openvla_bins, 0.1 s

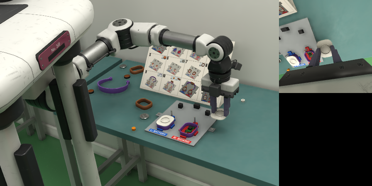R 268 58 1300, 11 86 49, 80 22 -56, 34. Base. Camera 1546, -10 -86 -49

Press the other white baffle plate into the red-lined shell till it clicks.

111 130 131 128 126 128 1 128 128 128
